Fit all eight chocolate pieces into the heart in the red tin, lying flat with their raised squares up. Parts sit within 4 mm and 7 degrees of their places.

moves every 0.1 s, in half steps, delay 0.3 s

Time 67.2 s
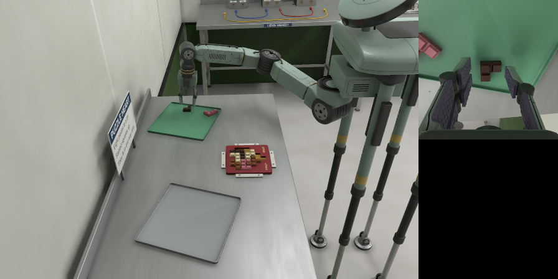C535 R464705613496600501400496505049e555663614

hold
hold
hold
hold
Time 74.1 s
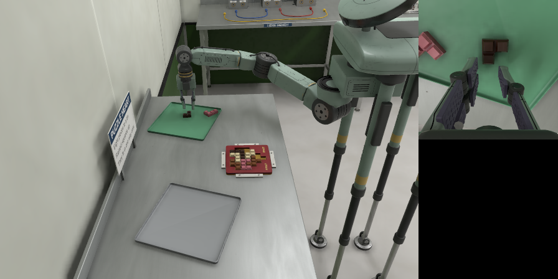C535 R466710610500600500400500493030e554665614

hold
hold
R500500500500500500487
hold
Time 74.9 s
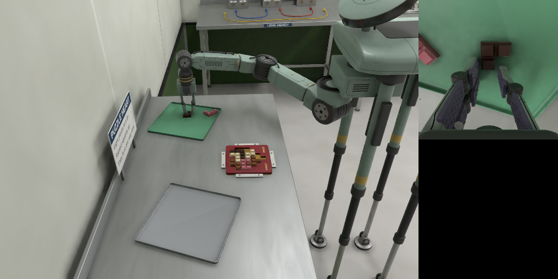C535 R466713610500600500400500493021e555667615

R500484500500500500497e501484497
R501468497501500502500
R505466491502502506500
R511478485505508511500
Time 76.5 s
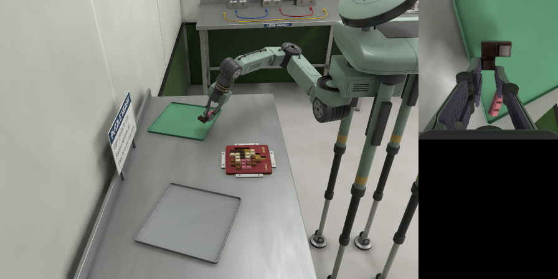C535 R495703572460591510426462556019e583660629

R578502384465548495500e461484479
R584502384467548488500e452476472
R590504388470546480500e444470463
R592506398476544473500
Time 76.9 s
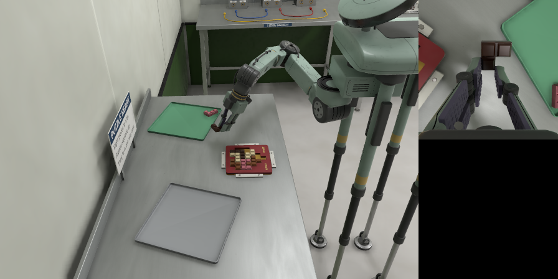C535 R511703549462592502452479585019e578657626

R593508410486542465500
R593508421492538460500e418492443
R581508439498532464500e427502448
R569510452501526470500
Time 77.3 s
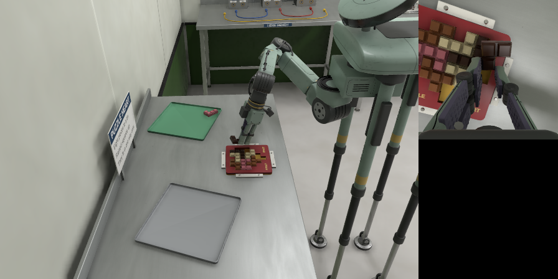C535 R530705527478597496481499598019e566649617

R549510467502518480500
R532510478504512488500e469506476
R515510489e473524487
R505510496e481528497
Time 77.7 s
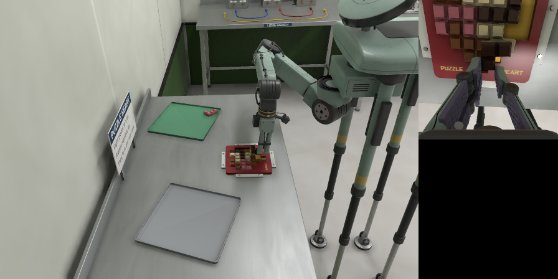C535 R545707517497600499501501600019e554648607

R500506500499500498500e492520501
Re496510502
hold
hold
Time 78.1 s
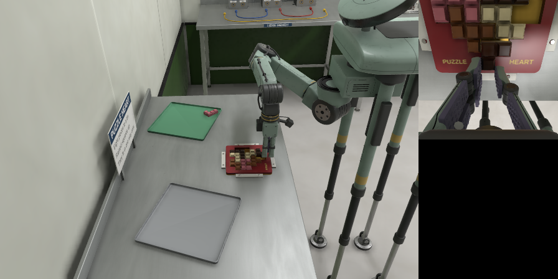C535 R547709516500600500503500600019e550652606

hold
R500502500
R500504500
R500508500
R500510500
R500510500
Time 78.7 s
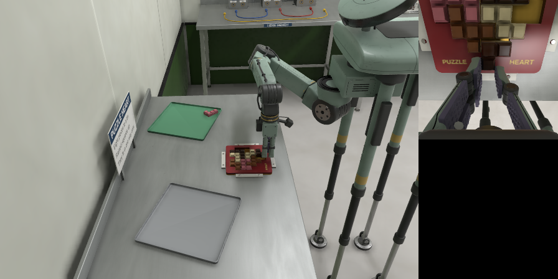C535 R547709516500600500503500600019e550653606

R500510500
R500508500
R500506500
R500506500
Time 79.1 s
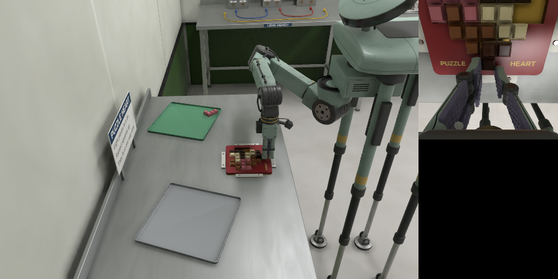C535 R547711516500600500503500600019e550653606

hold
R500502500
hold
hold
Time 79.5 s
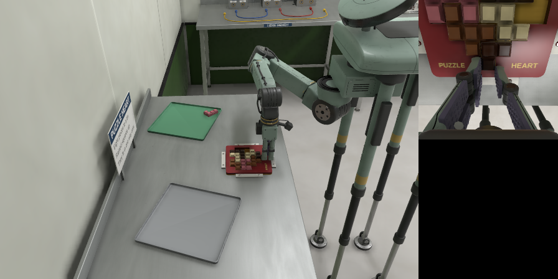C535 R547713516500600500503500600019e549654606

R500500500500500500505
hold
hold
hold
hold
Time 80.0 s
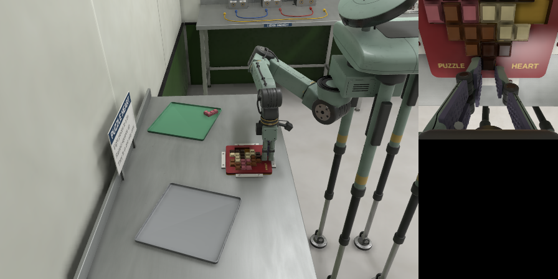C535 R547713516500600500503500600023e549654606

hold
R500490500
R498480501
R488476507498502505500
R474476517497506510506
R452474535494512517500
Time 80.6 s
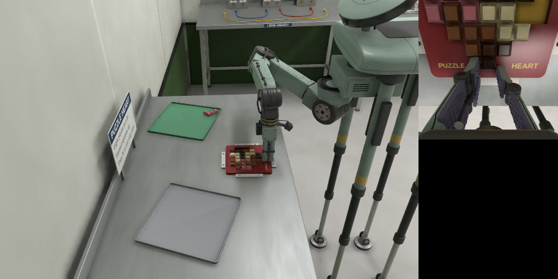C535 R547711516500600500503500600024e550653606

R432472551492516527500
R417472573491520536500e581516566
R408472592493524542500e595520569
R406476609499528535500e591522560
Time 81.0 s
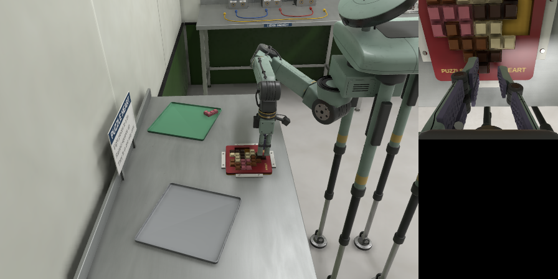C535 R539706521491600497509504600030e558654614

R408482624504532524500e582522548
R417488631503534512500e571520536
R428492635502534506500e563516528
R435494637502534504500e554514521
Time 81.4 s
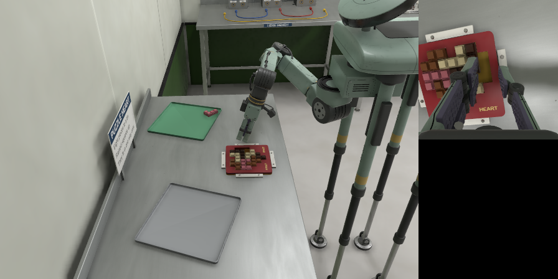C535 R520701541466594498525511596030e576659626

R442498627502534504500e540510514
R442502623499534498500e523508508
R444508616495532489500e501506502
R444514607491530478500e476504495
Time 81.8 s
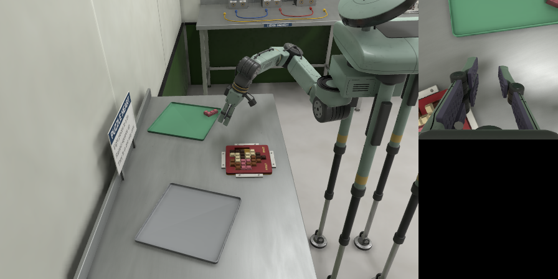C535 R506699569463592507547512587030e588662631

R447518593486526471500e455498486
R452524578485522467500
R461526563485518467500
R472528544489514472500
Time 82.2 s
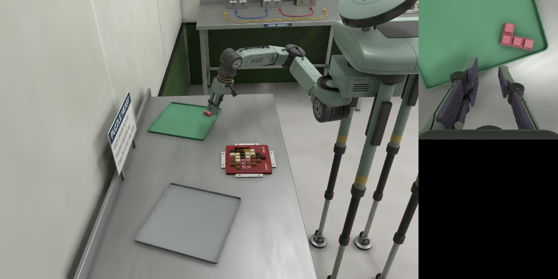C535 R494701592475596510566510574030e584663630

R481524527492510480500
R491516510495504489500
hold
hold
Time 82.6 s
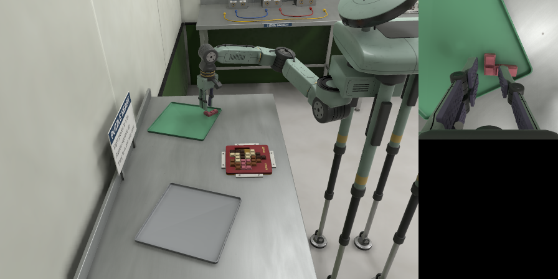C535 R487706605497600501576502565030e574665626

R500500500
hold
hold
R499510498
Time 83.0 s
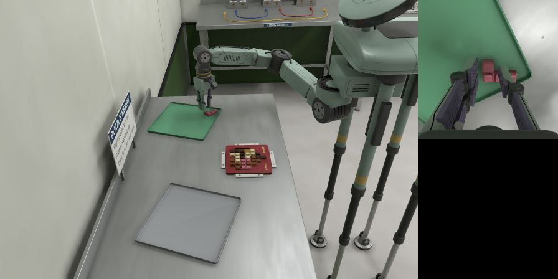C535 R486707606500600500577500564030e572666626

R499518498
R499524498
R500524500
R500520500
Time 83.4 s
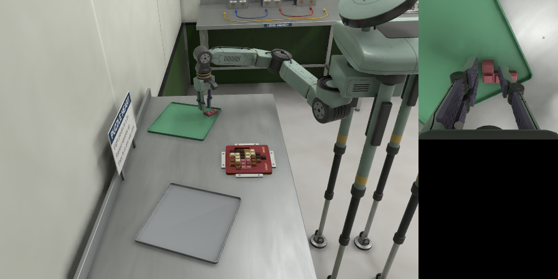C535 R486709605500600500577500564030e572667626

R500512500
hold
hold
R500500500500498500487
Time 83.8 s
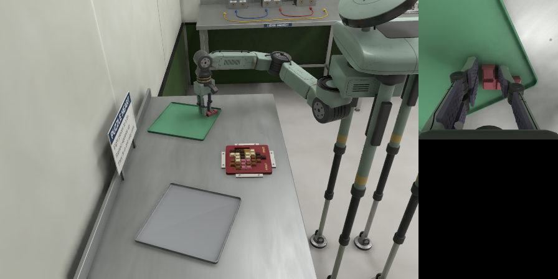C535 R486713605500600500577500564030e573669626

hold
hold
hold
hold
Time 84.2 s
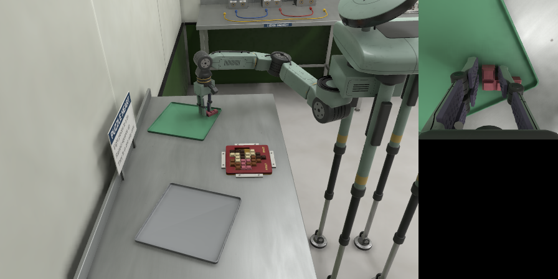C535 R486713605500600500576500565023e573669626

hold
R500484500500500500497e501482497
R498468501501500502500e498478496
R493470499506500509500e504480498
R485482495508500514500e507490501
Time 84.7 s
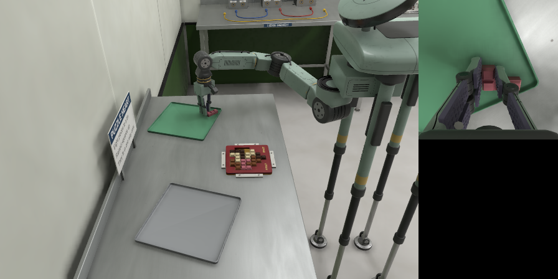C535 R486713605500600500576500565019e573668626

R477496492505500511500
R472502490499500503500
R476510488495500493500
R483516490494498485500
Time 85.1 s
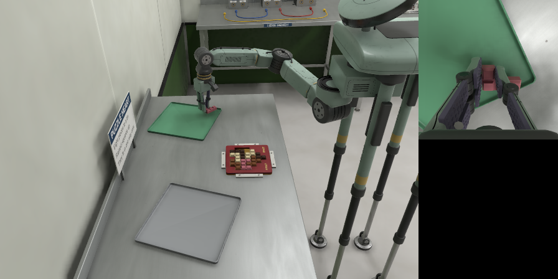C535 R484708605494600503576503565019e573665626

R491514495495498489500
R496510500
hold
R500502500
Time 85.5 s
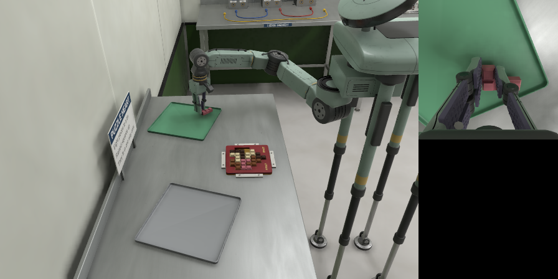C535 R480710603500600500576500565019e566667623

hold
hold
hold
R500502500
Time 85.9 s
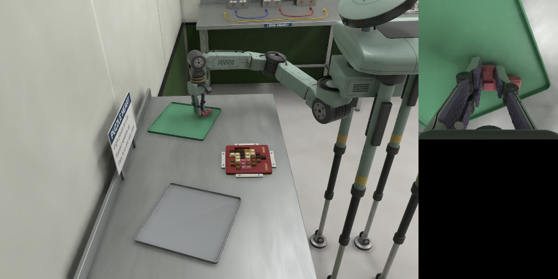C535 R479711603500600500576500565019e566667623

R500508500
R500510500
R500510500
hold
hold
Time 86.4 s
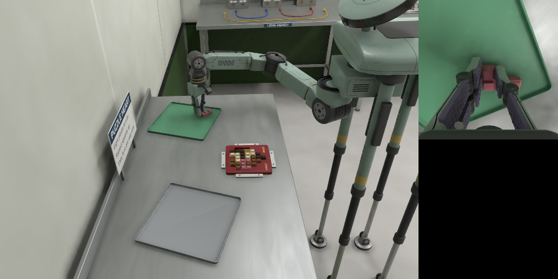C535 R479713603500600500576500565019e566668623

hold
R500500500499500498506
hold
hold
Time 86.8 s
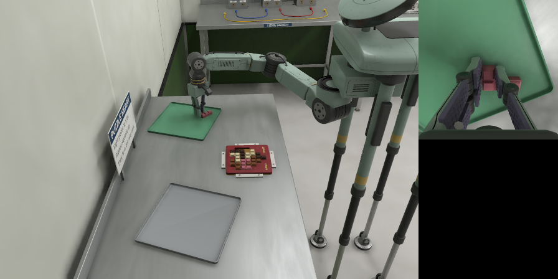C535 R479713603500600500576500565019e566668623

hold
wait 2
R500488500
R502476499501500502500
R509468496504500509500
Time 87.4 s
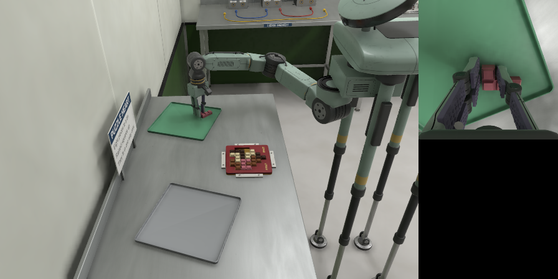C535 R479713603501600499576500565025e566668623

R519472494506500515540e540480518
R531476492507500512540
R538482487502500504540
R535494486497500493540
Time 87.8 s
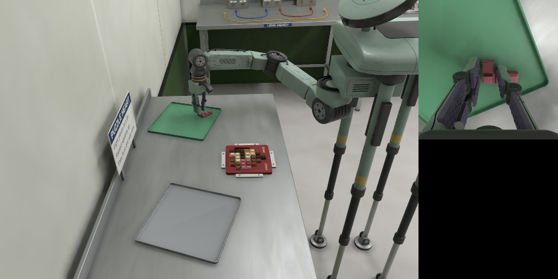C535 R481708602495600502576503565025e570666624

R527504491494500485500
R515506494495500487500
R506504498
hold
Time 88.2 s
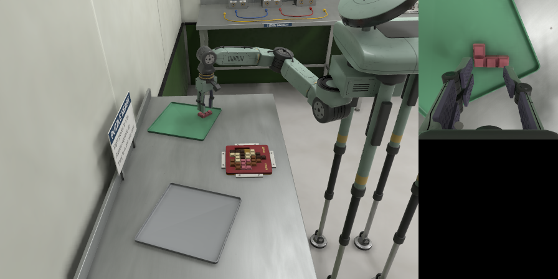C535 R488706600497600501576501565053e574664626

hold
hold
R500514500500498500500
R500528500
R498532501
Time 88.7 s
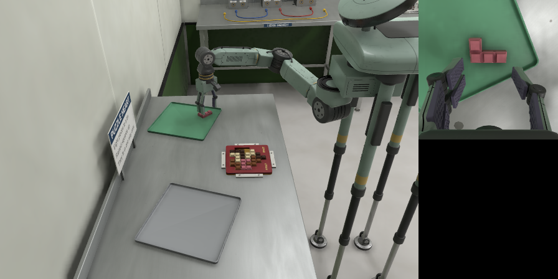C535 R489706599500600500576500565069e573665626

R498524501
R500516500
R501512502
hold
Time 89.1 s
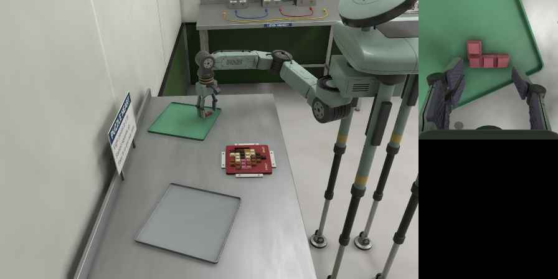C535 R489712599500600500575500566069e573668627

R500502500
R500500500500500500488
hold
R500500500
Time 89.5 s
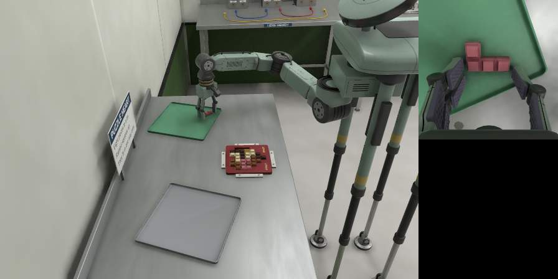C535 R489714600500600500575500566069e574669627

hold
hold
hold
R500484500e501482497
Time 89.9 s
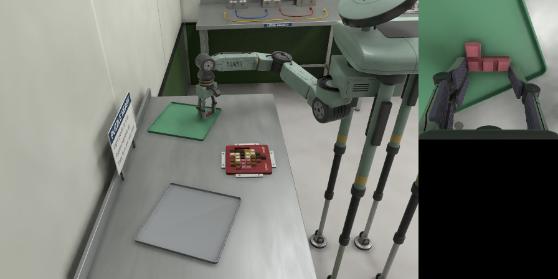C535 R489714600500600500575500566058e574669627

R501468497500498500500
R503468492503492507500
R507478484506484515500
R513484473512470523500
R516484461518456529500
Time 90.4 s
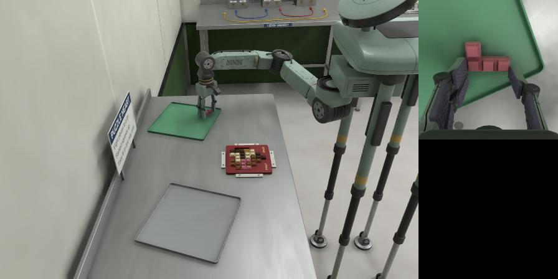C535 R489709599499600501574500567058e574666627

R524486447524442531500
R530488436527432530500e547498515
R533488428527426519500e532492509
R535490421528420510500e514492503
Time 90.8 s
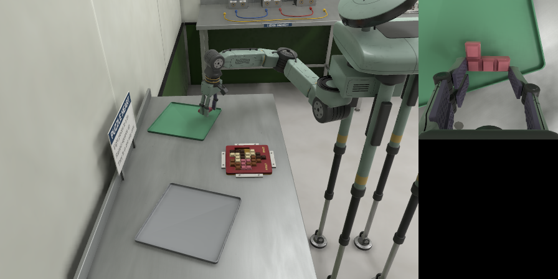C535 R492706593480598508555504584058e583666630

R538490413526414500500e497492497
R541492410527410493500e482490492
R544492406529408491500e475486491
R544494406527408491500e465486484
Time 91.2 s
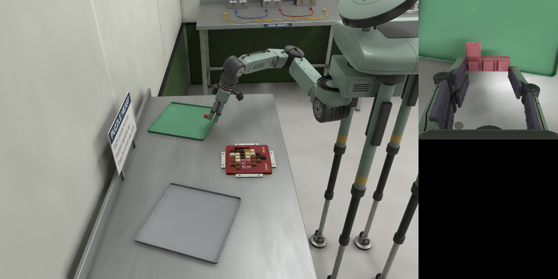C535 R499704577462592511503489599058e587664631

R547498408525410488500e458488482
R547502414520416481500e450488477
R547508418517420472500
R544512428512428467500
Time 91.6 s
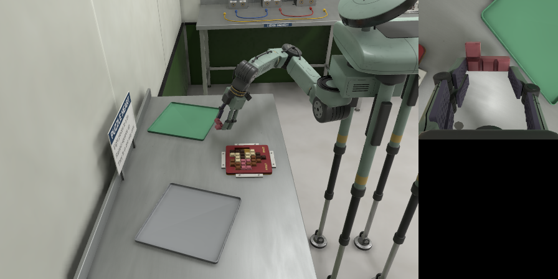C535 R508702558462592505441472576058e580661628

R544516439509436464500
R539518452507450465500
R529518465506464472500
R517518478502476480500
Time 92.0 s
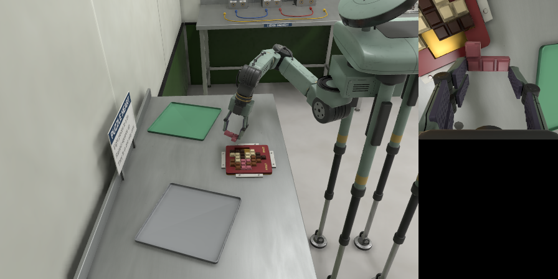C535 R518704541481598499406482528058e566661621

R509514490500488489500e485506491
R504510498e499498498
hold
R500502500
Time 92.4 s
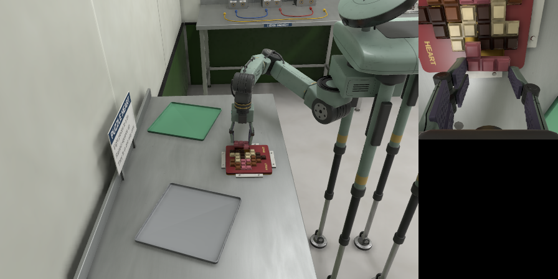C535 R523708535500600500400500504058e558663617

hold
hold
hold
R500502500
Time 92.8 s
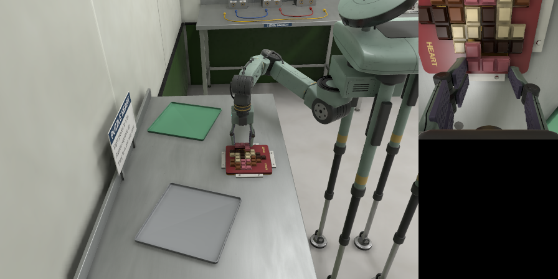C535 R524709535500600500400500503058e559662617

R499506498
R499508498
R500510500
R500512500
R500512500
R500508500
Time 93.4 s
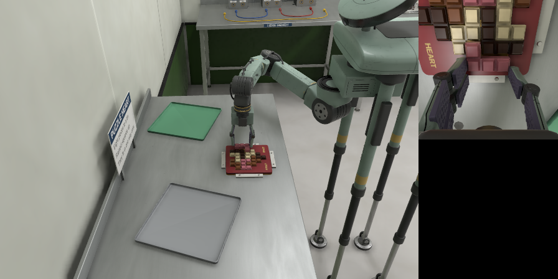C535 R524710534500600500400500503058e558663617

R500504500
R500504500
R500504500
hold
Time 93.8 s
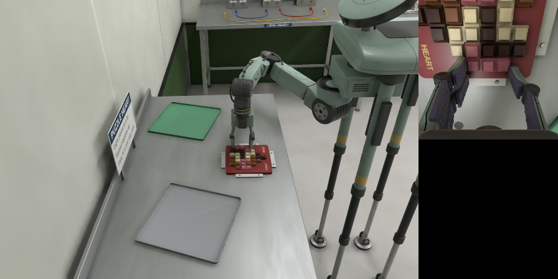C535 R524712534500600500400500504058e558664617

hold
R500500500500498500505
hold
R500500500500500500500
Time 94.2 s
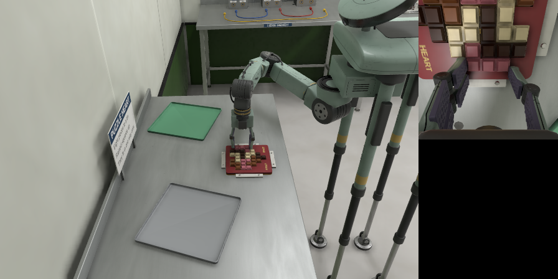C535 R524713534500600500400500504058e558664617

hold
hold
R500486500
R502466499501500502500
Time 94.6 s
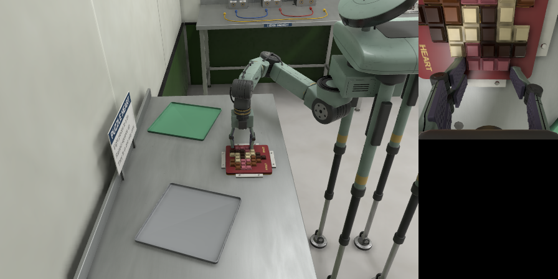C535 R524713534500600500400500503063e558665617

R509442494498500516500
R516424487495500530517e531460511
R528408480493500535500e537452511
R535402475492500533500e532452504
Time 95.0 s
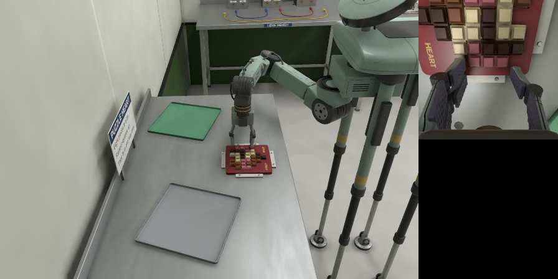C535 R524706534495600499400495503064e559662617

R534418477492500527500e523464499
R526446483495500519500e515476500
R513474490497500510500e507488501
Re503496501
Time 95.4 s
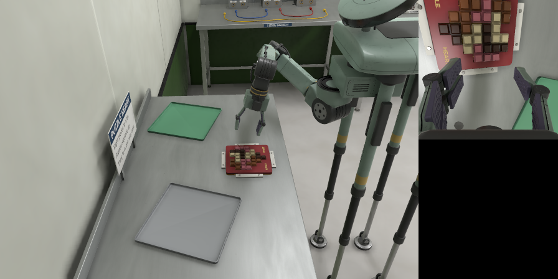C535 R531687529472596494404472504081e566652618

hold
hold
hold
hold
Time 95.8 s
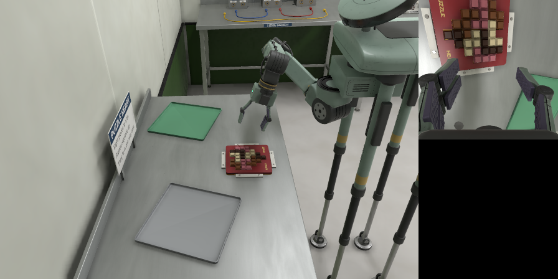C535 R532684528467594493406468504081e567650618

hold
hold
hold
hold
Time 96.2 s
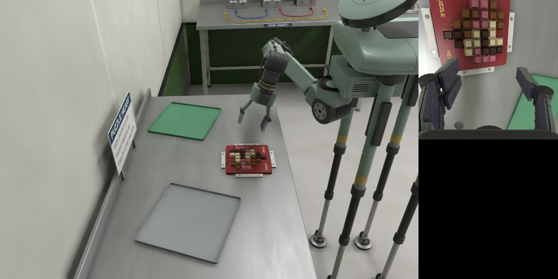C535 R532684528467594493405468504081e567651618

hold
hold
hold
hold
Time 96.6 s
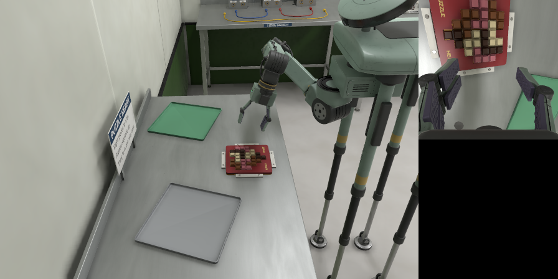C535 R532684528467594493405468504081e567651618

done
